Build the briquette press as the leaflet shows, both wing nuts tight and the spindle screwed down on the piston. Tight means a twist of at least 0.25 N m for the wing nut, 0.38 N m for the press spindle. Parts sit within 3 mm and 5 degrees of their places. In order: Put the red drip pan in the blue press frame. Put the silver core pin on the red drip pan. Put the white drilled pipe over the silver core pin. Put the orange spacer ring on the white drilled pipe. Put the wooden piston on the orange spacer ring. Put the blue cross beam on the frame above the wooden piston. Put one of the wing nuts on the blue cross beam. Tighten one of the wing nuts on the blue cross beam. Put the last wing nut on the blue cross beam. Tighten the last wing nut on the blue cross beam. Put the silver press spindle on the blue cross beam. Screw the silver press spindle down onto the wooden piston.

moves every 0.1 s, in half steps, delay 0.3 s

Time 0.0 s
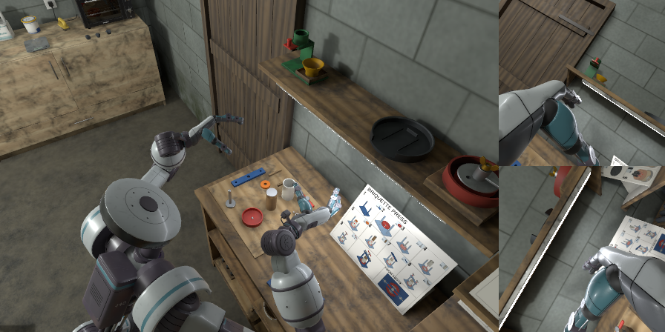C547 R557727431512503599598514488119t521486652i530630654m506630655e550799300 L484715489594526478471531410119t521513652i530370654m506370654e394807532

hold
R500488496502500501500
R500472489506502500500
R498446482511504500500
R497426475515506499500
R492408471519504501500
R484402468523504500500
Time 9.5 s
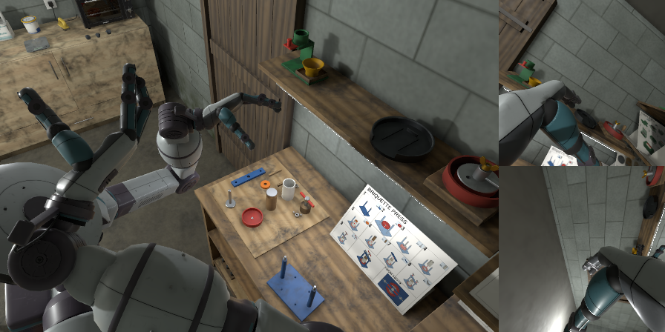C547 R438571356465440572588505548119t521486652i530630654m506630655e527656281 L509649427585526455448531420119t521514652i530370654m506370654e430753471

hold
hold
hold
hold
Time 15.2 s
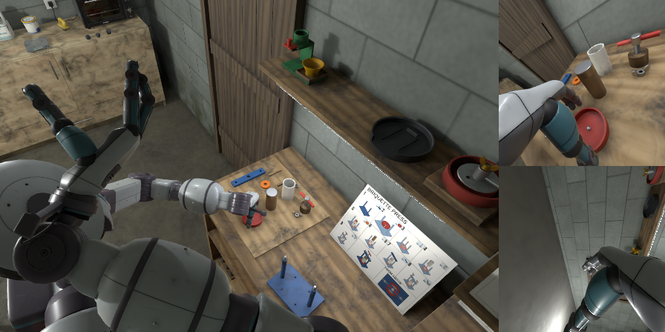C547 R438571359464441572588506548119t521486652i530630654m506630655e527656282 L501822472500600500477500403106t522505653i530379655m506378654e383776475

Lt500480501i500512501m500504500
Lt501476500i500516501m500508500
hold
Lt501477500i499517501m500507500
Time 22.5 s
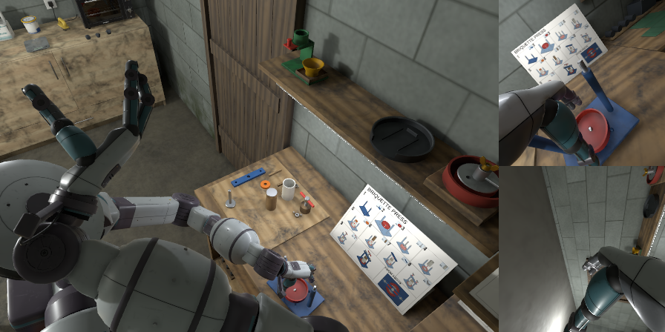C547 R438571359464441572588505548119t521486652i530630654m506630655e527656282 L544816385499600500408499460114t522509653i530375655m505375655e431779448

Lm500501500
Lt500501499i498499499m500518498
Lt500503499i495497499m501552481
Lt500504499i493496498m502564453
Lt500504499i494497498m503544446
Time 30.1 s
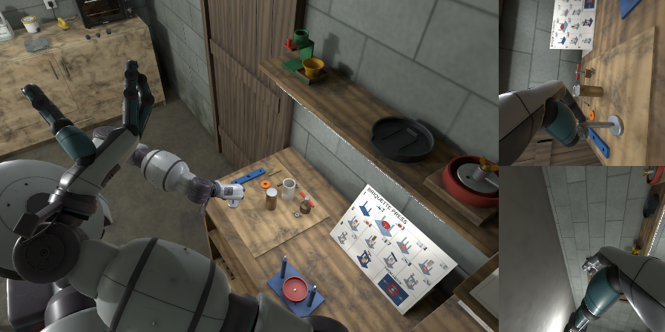C547 R438571359464441572588505548119t521486652i530630654m506630655e527656282 L483791480503573568400501504000t521458653i525429655m509446583e355734498

L554452411498526500500e571510495
L556448409498526500500e575508492
L554452409498526500500e577508490
L554450409500524500500e582504487
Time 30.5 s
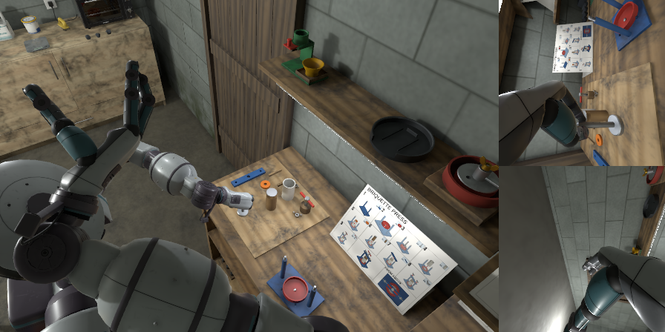C547 R438571359464441572588506548119t521486652i530630654m506630655e527656282 L495782462514573567402500520000t521458653i525429655m509445579e369737498

L554452409500524500500e584500485
L556450409500526500500e584496483
L554454411498526500500e583496481
L554452411498526500500e585492479
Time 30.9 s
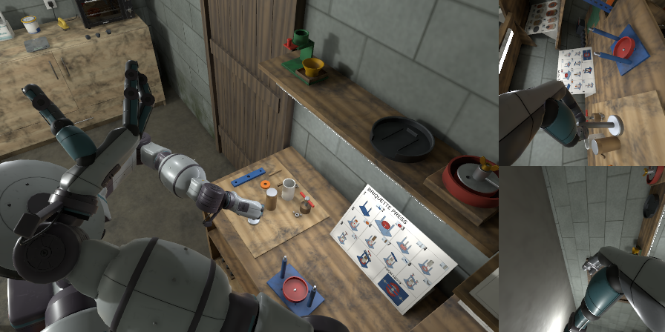C547 R438571359464441572588505548119t521486652i530630654m506630655e527656282 L505773446524573564406500535000t521458653i525429655m509445579e385739496

L554452411498526500500e585488475
L556452409500526500500e585486473
L556456409500526500500e586486469
L556460407498526500500t504487496e584486465
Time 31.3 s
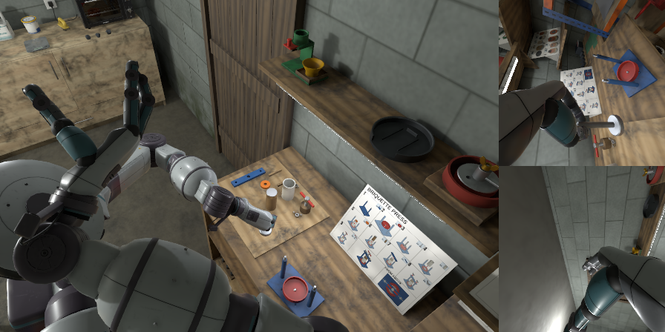C547 R438571359464441572588506548119t521486652i530630654m506630655e527656282 L518762425536573558415500553000t521458653i525429655m509445579e402738492

L558470406498524500500e583490460
L560478406498522498500e581492454
L556506411500520500500
L546542424498514500500
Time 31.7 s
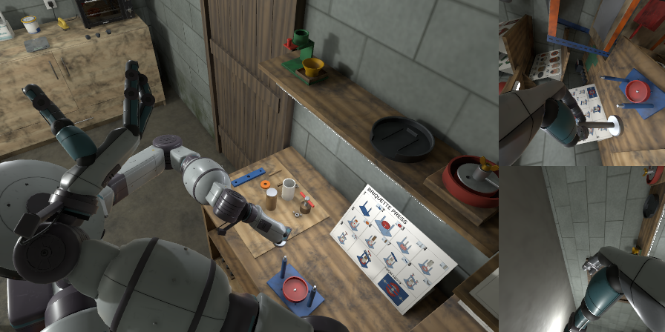C547 R438571359464441572588506548119t521486652i530630654m506630655e527656282 L530753406545574550426500567000t521458653i525429655m509445579e420735486

L532580447498508500500
L515604475
L502614496
L496620504e464562494
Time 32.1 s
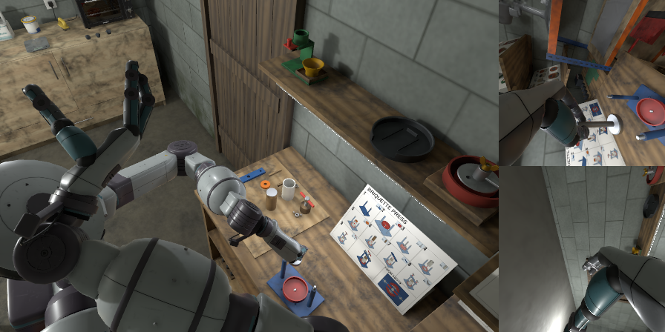C547 R438571359464441572588506548119t521486652i530630654m506630655e527656282 L542754388551574544435500576000t522458653i525429655m509445579e435735476

L496618504
L498612500
L500596500
L500572500
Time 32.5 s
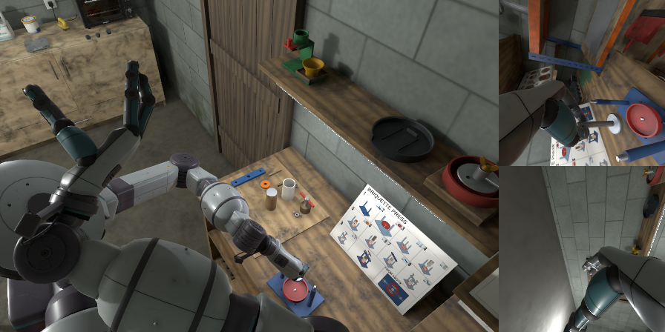C547 R438571359464441572588506548119t521486652i530630654m506630655e527656282 L544776385552574543436500577000t522458653i525429655m509445579e432748472

L500542502
L498522500
L498506500
hold
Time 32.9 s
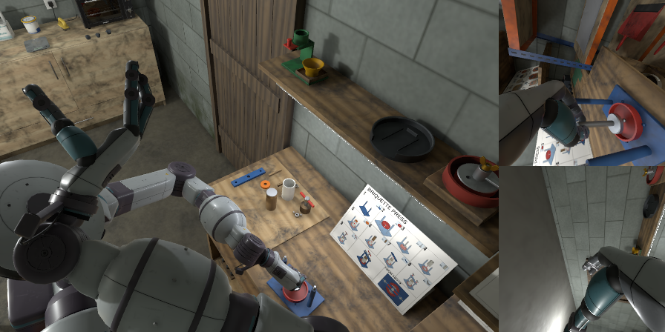C547 R438571359464441572588506548119t521486652i530630654m506630655e527656282 L544795385552574543436500577000t522458653i525429655m509445579e427758470

hold
hold
hold
L500500500
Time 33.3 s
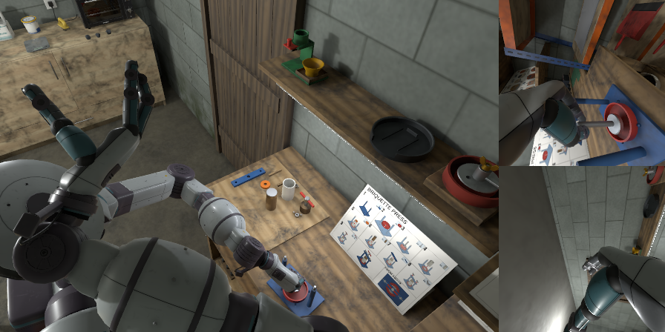C547 R438571359464441572588506548119t521486652i530630654m506630655e527656282 L543798385552574543436501577000t522458653i525429655m509445579e426760469

L502504500498500498500
L502508498
L502512496496500498500
L504510496
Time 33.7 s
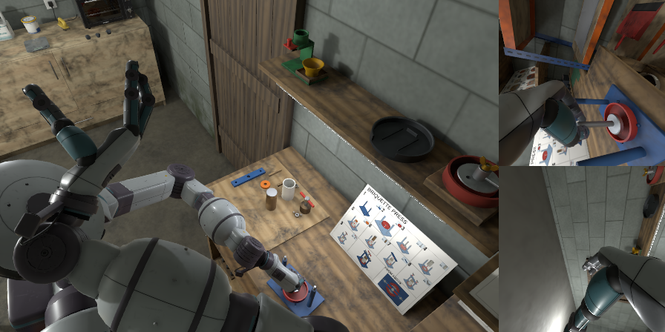C547 R438571359464441572588506548119t521486652i530630654m506630655e527656282 L543798385552574543436501577000t522458653i525429655m509445579e426760469

L504510498
L502510500498500498500
L500512498e496500502
L498514500e498500502
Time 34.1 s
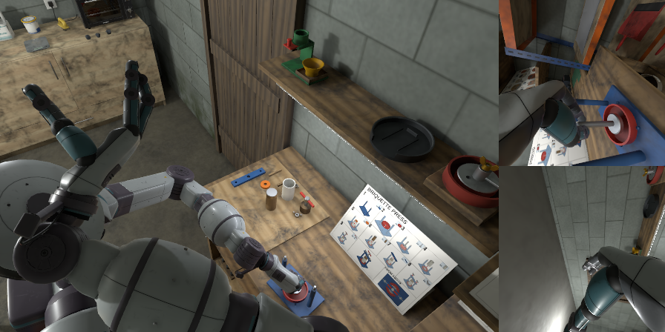C547 R438571359464441572588506548119t521486652i530630654m506630655e527656282 L544800384553574541436503577000t522458653i525429655m509445579e425762469

L500508500
L500508500
hold
hold
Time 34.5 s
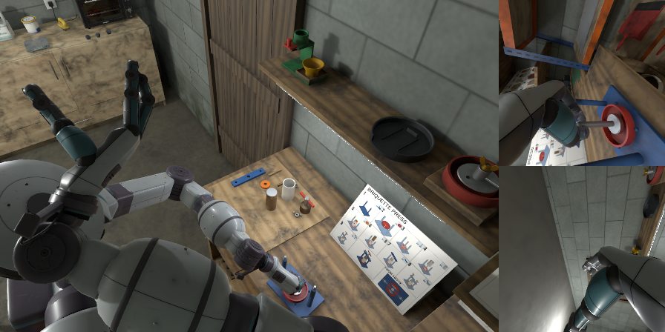C547 R438571359464441572588505548119t521486652i530630654m506630655e527656282 L544802384554574541436504577000t522458653i525429655m509445579e425762469

Lt502488497
Lt501494498i501506498
L500500500t501500500i500499500
Lt500501500
hold
L502498502t500501500i500499500
hold
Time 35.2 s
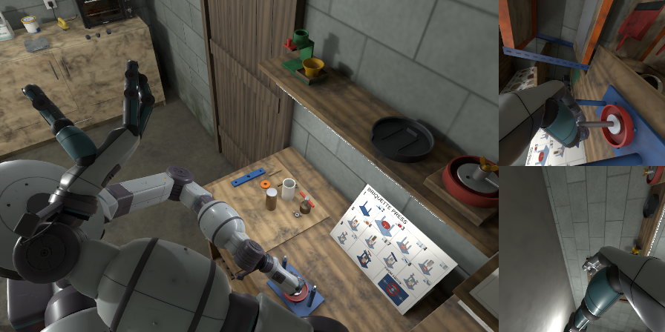C547 R438571359464441572588506548119t521486652i530630654m506630655e527656282 L544803384554574541436504577002t522459653i525428655m509445579e425762469

L500494500t500505500i499494500m500500502
L500490500t500509500i498490500m500501506
L500476500t500512500i498487500m500501505
L500458500t500512500i498488500m500501508
L500432500t500511501i499489500m500499505
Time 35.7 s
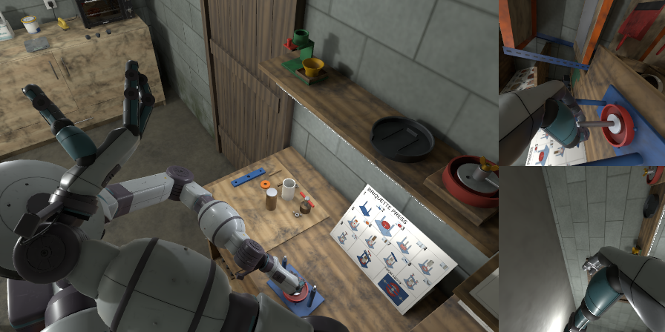C547 R438571359464441572588506548119t521486652i530630654m506630655e527656282 L544803384554574541436504577004t522460653i525427655m509445579e425762469

L500414504500500502500t500511501i499489500m500500507
L500404520t500511500i499489500
L499408544t500511500i500489500e498436538
L498434574502502500500t500511500i500489500m500500501e472438551
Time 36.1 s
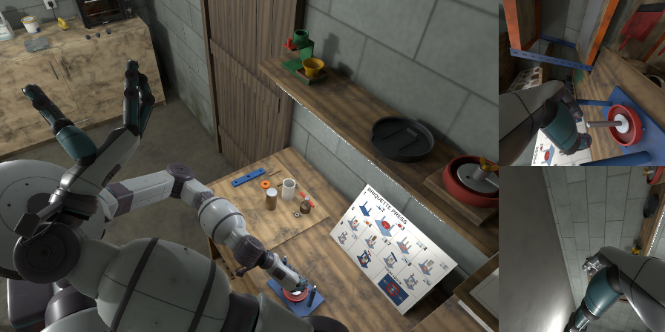C547 R438571359464441572588505548119t521486652i530630654m506630655e527656282 L544794384554574541436504577027t521476653i522410655m509446588e426759470

L499458600502504500500t500512500i500489500e450444559
L498486612t500512500i500490500e436458558
L498496616500504500500t500507500m500500501e430462553
L498510614502504500500t500502500e431466547
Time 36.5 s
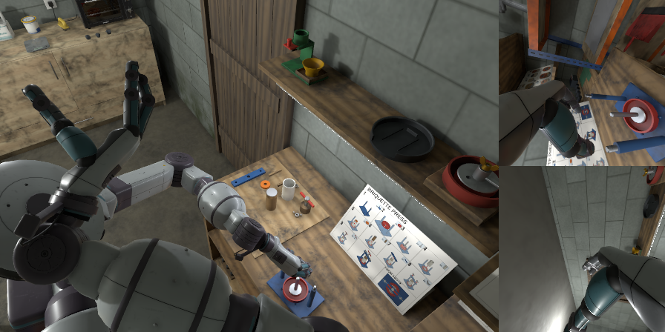C547 R438571359464441572588505548119t521486652i530630654m506630655e527656282 L544777392554574541437504577048t521489654i522395655m509446592e426747477

L500514615502504500500e433468541
L498520612502504500500e436470535
L498522612502504500500e440470532
L498524612502504498500e445470528
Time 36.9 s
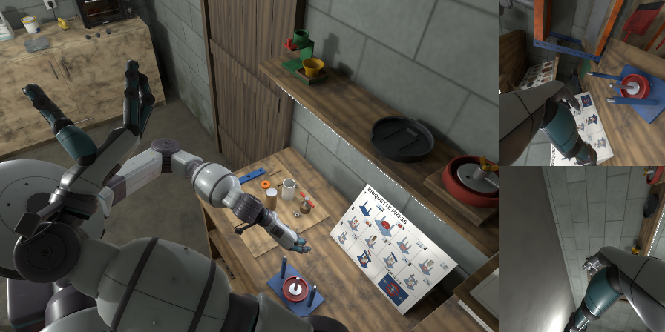C547 R438571359464441572588506548119t521486652i530630654m506630655e527656282 L544775415555573540439503579064t521500654i521386655m509446593e412739488

L498524612500504498500
L498524612500504500500
L498524612502504500500
L498526612502504500500
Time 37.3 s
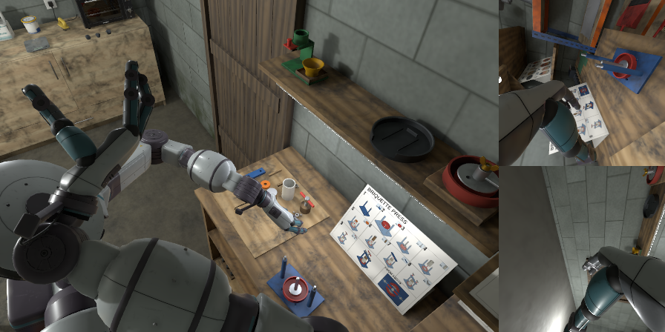C547 R438571359464441572588506548119t521486652i530630654m506630655e527656282 L543779438557572539441502581063t521499654i522385655m509446593e400733494

L498526612502504500500
L500524613502504500500
L500524613502504500500
L498524612502504500500
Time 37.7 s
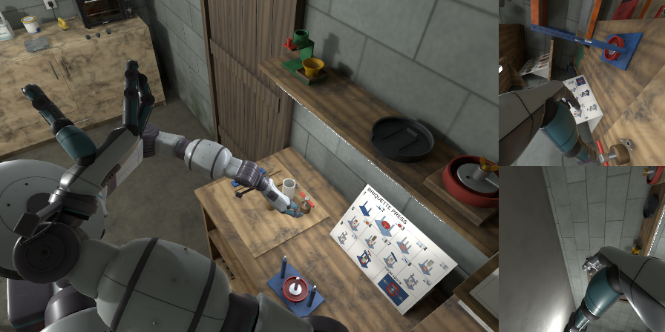C547 R438571359464441572588506548119t521486652i530630654m506630655e527656282 L543783457558572538444502583063t521499654i522385655m509446593e392727498

L498524610502504498500
L499526604
L498530592500502500500
L499534562e505522492
